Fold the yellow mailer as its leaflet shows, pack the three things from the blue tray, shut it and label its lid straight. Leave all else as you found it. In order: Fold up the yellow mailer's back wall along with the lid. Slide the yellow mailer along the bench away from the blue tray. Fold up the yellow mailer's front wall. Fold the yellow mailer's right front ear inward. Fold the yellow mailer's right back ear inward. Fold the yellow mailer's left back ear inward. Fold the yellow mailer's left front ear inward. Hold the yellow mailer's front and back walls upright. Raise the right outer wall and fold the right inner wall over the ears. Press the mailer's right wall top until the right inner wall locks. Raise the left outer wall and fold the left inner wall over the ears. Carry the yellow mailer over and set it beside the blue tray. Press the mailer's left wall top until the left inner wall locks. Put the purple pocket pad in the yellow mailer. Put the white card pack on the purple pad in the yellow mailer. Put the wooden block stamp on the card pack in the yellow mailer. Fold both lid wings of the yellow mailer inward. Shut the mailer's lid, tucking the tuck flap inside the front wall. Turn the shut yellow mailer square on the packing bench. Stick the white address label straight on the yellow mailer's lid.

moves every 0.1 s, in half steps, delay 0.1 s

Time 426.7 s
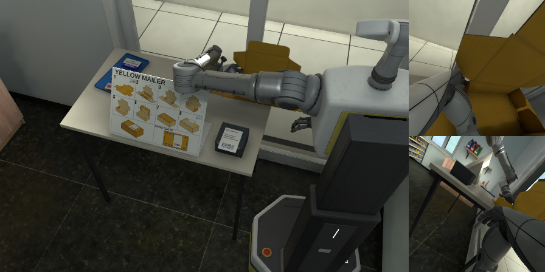C552 R615841510473596510410471533104t508481628i525620630m507622630r488622626e735793475 L548813575577552463472475407104t506540614i525357612m508384635r488357608e483735498

R510562508
R513536526500500502500
R520516545
R528506570
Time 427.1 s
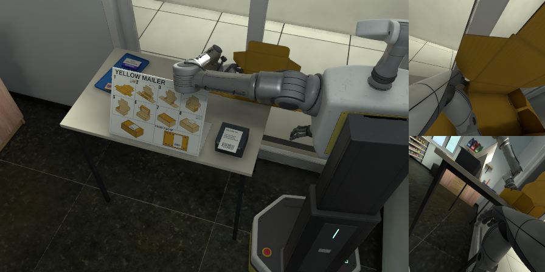C552 R617855512471595510411469533104t508481628i525620630m507622630r488622626e733795471 L548813575577552463472475407104t506540614i525357612m508385635r488357608e483735499

R535500585
R532496580
R525498563
R514498534
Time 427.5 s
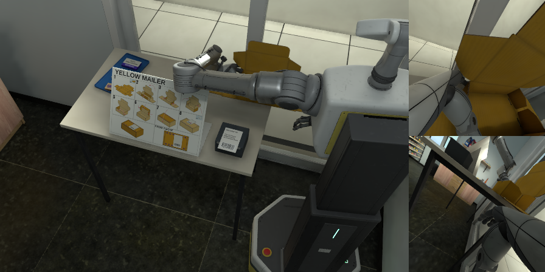C552 R623856529471595510411469533104t508481628i525620630m507622630r488622626e736789484 L548813575577552463472475407104t506540614i525357612m507385635r488357608e483735499

R506498509
hold
hold
R503490520506502501500t500503502i500498502m500496502r500497502 Lm499500500
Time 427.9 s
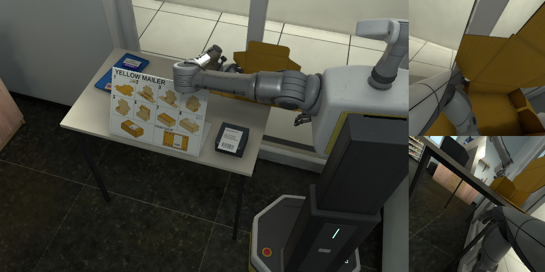C552 R625856533471595510411469533104t508481628i525620630m507622630r488622626e737786487 L548813575577552463472475407104t506540614i525357612m508385635r488357608e483735499

R506480544510502500500t501506504i500494504m500493504r500493504 Lm498501500
R504474548508502501500t501509505i500491505m500490505r500490505 Lm497502500
R503470542508502501500t501511504i500490504m500490503r500490503 Lm497506501
R501456528507502503500t502511502i500489502m500489501r500490501 Lm497509502
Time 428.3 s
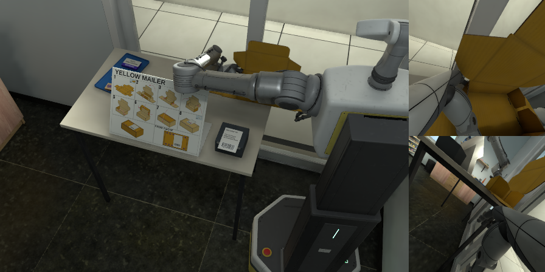C552 R625853541471594515411468532104t508487631i525615634m507615634r489615630e736785490 L548813574577552463472475407104t506540614i525357612m506382634r488357608e483735498

R496440513505502505500t501509501i500489500m500489500r500490500 Lm499511502
R494424503503502506500t501503500i500490500m500489500r500489500
R494414501503500508500t500501500i500491500m500490500r500489500
R490410502504500511500t501504500i500490500m500490500r500489500
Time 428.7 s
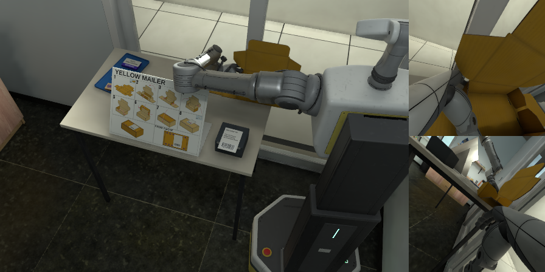C552 R625841545469593519413464532086t510498634i525600635m507600635r489601631e739782492 L548813575577552462472475407104t506540614i525357612m505383635r488357608e483735499

R487414504507500515500t501507500i500490500m500490500r500490500 Lm501503500
R477418506508498521500t502510500i500489500m500490500r500490500 Lm501505500
R468424512508496523500t502510500i500495500m500495500r500495500 Lm500508501
R454434516508492523500t502511500i500495500m500496500r500495500 Lm498512501
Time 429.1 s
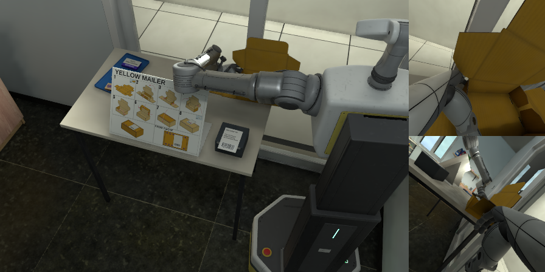C552 R621822546459588523417453530065t511505634i525587636m507585635r489587631e742779493 L547813574577551462472474408104t506540614i525357612m508382634r488357608e483735498

R443442520510490523500t502511500i500497500 Lm496515502
R435452521510492523500t500504500i500496500m500498500 Lm495517502
R431460522508494521500t501514498i499489498m500496499
R430472520505496515500t502524495i499485497m500494498
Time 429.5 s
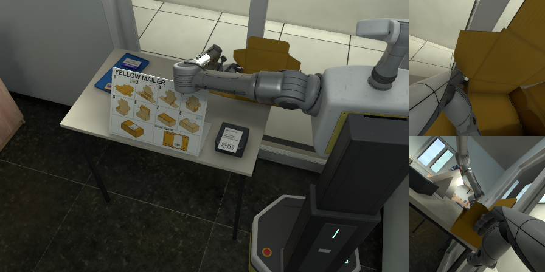C552 R609809551443578525424438522047t513518634i525582636m507579635r489583631e735781497 L548813575577552462472475407104t506540614i524357612m506384635r488357608e483735499

R428482519504496511500t500500501i500503500m500505500 Lm500501501
R434490518t498491502m500510502 Lm501502502
R449494513m500511502 Lm502504502
R465500508499502492500i501511502m500509502 Lm502507502
